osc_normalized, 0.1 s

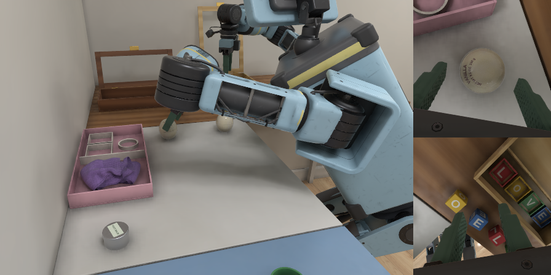R 441 -299 162, 0 0 -100, -2 -100 0, 40. L 545 52 61, 49 0 -87, 1 -100 0, 84. Base. Camera 187 914 452, 24 -87 -44, -96 -27 1

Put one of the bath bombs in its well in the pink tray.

[0.000, 0.000, 0.000, 0.000, 0.000, 0.000, 0.27, 0.025, 0.000, -0.044, 0.000, 0.000, 0.000, -0.52, 0.000, 0.000, 0.000]
